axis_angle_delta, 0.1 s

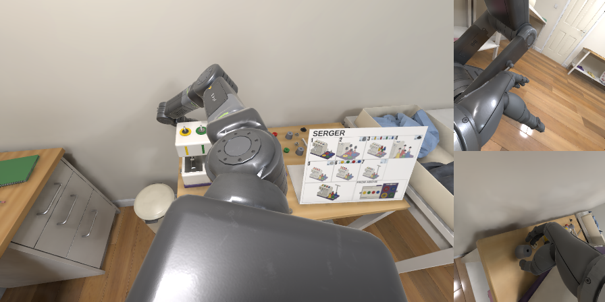R 302 -676 793, -13 8 -99, -53 -84 0, 44, tips 15 17 124, 24 76 126, 7 76 125, -9 40 66, -21 39 60. L -82 334 553, -77 44 -47, 51 86 -3, 96, tips 15 12 123, 21 -106 124, 4 -106 125, -13 -107 122, -28 -104 102. Base. Head -77 49. Camera 12 -79 1433, 14 -64 -75, -98 -22 1

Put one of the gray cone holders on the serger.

right position: 0.0 0.0 -0.2; rotation: -0.37 -0.85 0.38 0.1; gripper: 4.4; thumb: 0.0 -0.1 0.0; index: 0.0 0.0 0.0; middle: 0.0 0.0 0.0; ring: 0.0 0.0 0.0; little: -0.1 0.0 0.0
left position: 0.0 0.0 0.0
base: 0.0 0.0 0.0
head: 0.2 -0.1
